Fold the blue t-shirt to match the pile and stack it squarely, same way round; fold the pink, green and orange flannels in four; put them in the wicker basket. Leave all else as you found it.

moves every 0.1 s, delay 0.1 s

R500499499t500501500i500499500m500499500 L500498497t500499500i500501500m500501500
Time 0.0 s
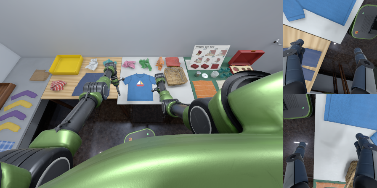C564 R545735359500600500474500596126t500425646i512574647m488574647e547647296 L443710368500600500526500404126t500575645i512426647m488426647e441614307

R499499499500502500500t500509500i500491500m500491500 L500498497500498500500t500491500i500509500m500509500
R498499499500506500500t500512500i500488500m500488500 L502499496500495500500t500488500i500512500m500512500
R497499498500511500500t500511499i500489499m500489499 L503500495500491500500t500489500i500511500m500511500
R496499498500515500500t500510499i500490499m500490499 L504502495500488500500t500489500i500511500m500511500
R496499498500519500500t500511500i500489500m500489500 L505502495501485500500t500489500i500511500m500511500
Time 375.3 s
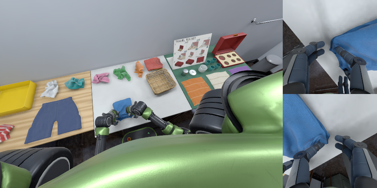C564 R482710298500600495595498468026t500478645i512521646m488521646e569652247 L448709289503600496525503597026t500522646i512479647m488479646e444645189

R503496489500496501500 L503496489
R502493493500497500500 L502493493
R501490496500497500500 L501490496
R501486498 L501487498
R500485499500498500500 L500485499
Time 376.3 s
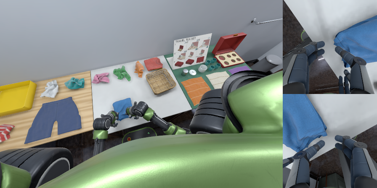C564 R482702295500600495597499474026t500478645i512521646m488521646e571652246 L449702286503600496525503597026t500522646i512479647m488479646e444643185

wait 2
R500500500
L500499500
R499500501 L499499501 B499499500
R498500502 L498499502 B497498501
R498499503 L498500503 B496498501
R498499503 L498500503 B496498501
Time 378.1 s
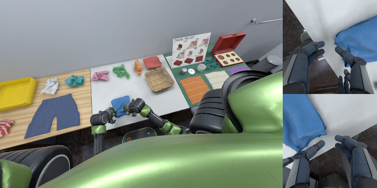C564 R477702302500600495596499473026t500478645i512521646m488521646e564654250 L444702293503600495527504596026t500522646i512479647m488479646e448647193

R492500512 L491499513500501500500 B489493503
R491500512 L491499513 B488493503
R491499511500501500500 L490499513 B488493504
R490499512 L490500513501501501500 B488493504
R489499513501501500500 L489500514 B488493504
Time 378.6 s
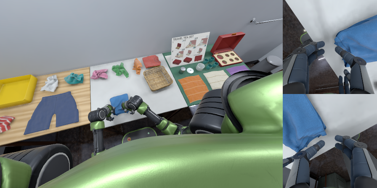C564 R473702307500600494596499472026t500478645i512521646m488521646e558655253 L439702299503600495528504596026t500522646i512479647m488479646e449650200

R489500514501501500500 L489500515500501500500 B487492504
R489500514 L489500515500501500500 B486492504
R489500514500501500500 L489499515500501500500 B486491504
R489499514500501501500 L488499516 B486491504
R488499515500502501500 L488499516500501500500 B486491505
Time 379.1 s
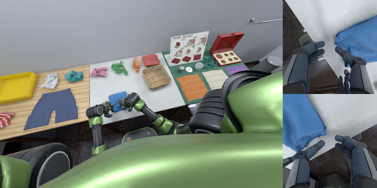C564 R468702313500600495596499471026t500478645i512521646m488521646e553655258 L435702305503600496530503595026t500522646i512479647m488479646e449652208

R488499516 L488499517500501500500 B485491505
R488499516 L488499517500502500500 B485491505
R488499516500501500500 L488499517 B485491504
R489499516 L488499517 B485491504
R488499516500501500500 L487500517500501500500 B485491505
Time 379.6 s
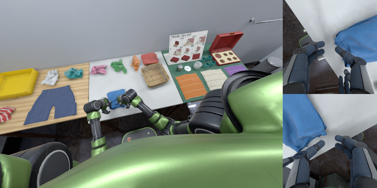C564 R463702320499600494595499469026t500478645i512521646m488521646e546655263 L429702313503600495531504595026t500522646i512479647m488479646e448654216

R488500516500501500500 L487499518 B485491505
R488500516501502500500 L488500518500501500500 B484491505
R488499517 L488499518 B484490504
R488499516 L488499518501501501500 B485490505
R488498516500501500500 L488499517 B485491505
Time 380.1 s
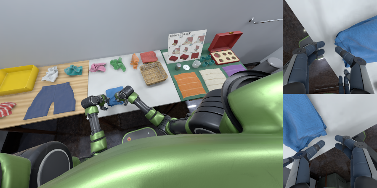C564 R458702327499600495594499467026t500478645i512521646m488521646e540654268 L424702320503600495533503594026t500522646i512479647m488479646e445655226

R489500516 L488499518500502500500 B485491505
R488499516500501500500 L488499518500502500500 B485491504
R489499516 L488499517 B485491504
R489499516500501500500 L489499517 B485491504
R490499516 L489499516500501500500 B486491505
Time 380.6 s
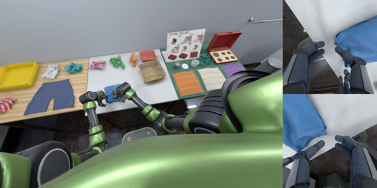C564 R453702334500600494594499466026t500478645i512521646m488521646e534653274 L419702328503600495534503594026t500522646i512479647m488479646e442655234

R490499515500502500500 L490499517 B486491505
R490500516 L490499517500501500500 B486492504
R490500515 L490500516500501500500 B486492504
R490499514501501501500 L490499515 B487492504
R491499513 L491499514501501500500 B488492504
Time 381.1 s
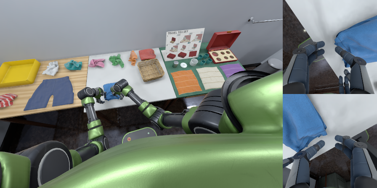C564 R448702341499600494593498464026t500478645i512521646m488521646e529651279 L414702335503600495536504593026t500522646i512479647m488479646e439654242

R492499513 L491498515 B488493503
R492499513500501500500 L492499514500501501500 B488493503
R492499513 L492499514500501501500 B489493503
R492499511500501500500 L493499512 B490494504
R493499511 L493499512500501500500 B490494503
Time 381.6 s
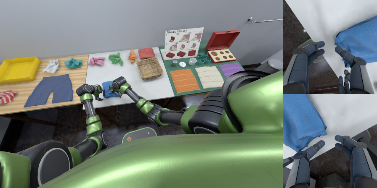C564 R445702347499600495593499463026t500478645i512521646m488521646e524648284 L411702341502600495537504593026t500522646i512479647m488479646e436653248

R494500510500501500500 L493500511 B490494503
R494499510 L493499511 B491494503
R495499509 L495499510 B492495503
R495499509 L495499509501501500500 B492496502
R495499508 L495499508 B493496502
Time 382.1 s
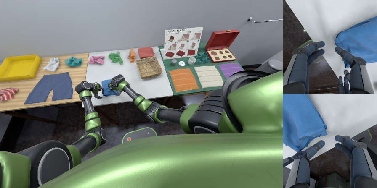C564 R442702351499600494593499462026t500478645i512521646m488521646e521646287 L408702346502600495538504592026t500522646i512479647m488479646e434652253

R496499507501501500500 L496499507 B494496502
R497499505 L496499507 B495496502
R497499505 L497499506 B495497501
R498499504 L498499505 B496498501
R498499503 L498499503 B497498501
